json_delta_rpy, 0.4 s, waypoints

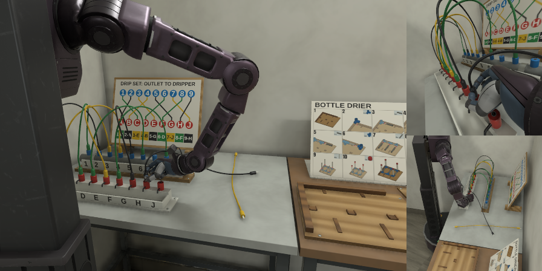R 248 -173 73, -21 81 -55, 95 29 7, 3, tips 16 28 90, 16 48 91, 6 38 53, -8 37 47, -18 35 42. Base. Camera -514 -352 420, 96 -1 -27, -1 -100 -1

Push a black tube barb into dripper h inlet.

{"arm": {"position": {"x": -2.8, "y": -2.5, "z": -7.0}, "rotation": {"roll": 0.2, "pitch": 0.5, "yaw": 0.2}, "grip": 0.00, "thumb": {"thumb_x": 2.0, "thumb_y": 21.0, "thumb_z": -12.0}, "index": {"index_x": 4.0, "index_y": -19.0, "index_z": -14.0}, "middle": {"middle_x": 0.0, "middle_y": 0.0, "middle_z": -0.1}, "ring": {"ring_x": -0.1, "ring_y": 0.2, "ring_z": -0.3}, "little": {"little_x": 0.5, "little_y": -0.8, "little_z": 0.8}}}
